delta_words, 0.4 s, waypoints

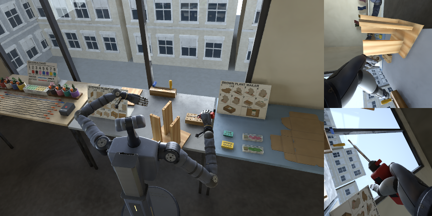R 266 1209 1238, 40 27 88, -45 -77 45, 0, tips 24 33 125, 21 47 113, 6 33 95, -8 32 95, -26 44 104. L -262 1141 1334, 43 70 57, -81 2 59, 96, tips 15 10 123, 21 -103 125, 4 -104 125, -13 -104 121, -28 -102 103. Base. Camera 2225, -5 67 74, 100 8 0

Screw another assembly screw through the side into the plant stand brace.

R right 2 up 31 away 73 tipnear 13 cw 7 tipright 22t496520495i499486492m501493483r502493490l509492494 L left 1 tipaway 0i500500500m500500500r500500500l500500500 B500500500
